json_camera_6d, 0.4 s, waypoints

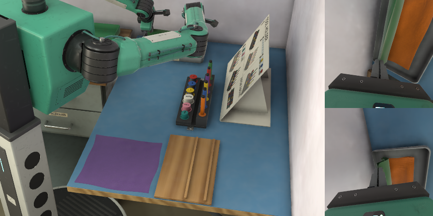R 156 -347 2209, 11 29 95, -15 95 -27, 2. L -54 -371 2240, 12 29 95, -15 95 -27, 2. Base. Camera 1158, 0 -80 -60
{"right": {"position": [0.156, -0.347, 2.209], "rotation": [0.982, 0.113, -0.151, -0.152, 0.950, -0.272], "gripper": 0.002}, "left": {"position": [-0.054, -0.371, 2.240], "rotation": [0.982, 0.113, -0.155, -0.152, 0.951, -0.269], "gripper": 0.002}, "base": [0.000, 0.000, 0.000]}

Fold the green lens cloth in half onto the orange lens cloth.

{"right": {"position": [0.151, -0.310, 2.205], "rotation": [0.982, 0.114, -0.151, -0.155, 0.939, -0.305], "gripper": 0.003}, "left": {"position": [-0.058, -0.335, 2.236], "rotation": [0.981, 0.116, -0.154, -0.159, 0.940, -0.301], "gripper": 0.003}, "base": [0.000, 0.000, 0.000]}
